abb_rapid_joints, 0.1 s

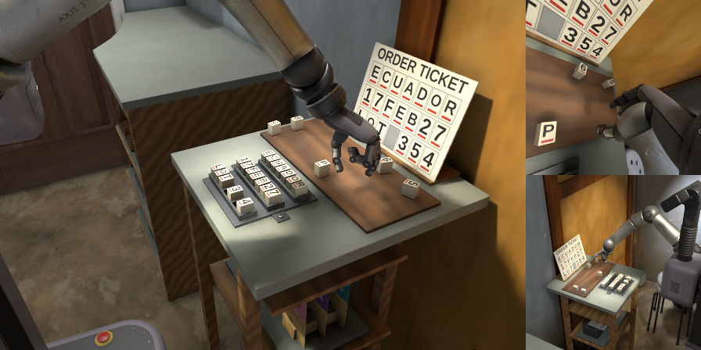R joints 125 10 18 89 93 42 -74, 592 -177 864, -3 -4 -100, 79 -62 0, 22, tips 12 15 104, 12 63 105, 5 37 62, -9 34 56. Torso joints 730. Base. Camera 238 -696 1261, 28 78 -55, 93 -36 -2
MoveAbsJ [125.1,10.0,17.5,88.6,93.2,42.3,-74.1], vmax, fine, tool0;
g_MoveTo 22.3;
Set_thumb [12.0,15.2,104.3];
Set_index [12.4,63.5,104.9];
Set_middle [5.4,36.6,62.4];
Set_ring [-8.7,33.8,55.7];
Set_torso [729.7];
Set_base [0.0,0.0,0.0];

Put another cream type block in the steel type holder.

MoveAbsJ [114.1,11.5,19.8,67.2,100.6,45.1,-72.4], vmax, fine, tool0;
g_MoveTo 22.1;
Set_thumb [12.1,15.1,104.4];
Set_middle [5.4,36.6,61.6];
Set_ring [-7.9,33.8,55.5];
Set_base [0.1,0.1,0.0];
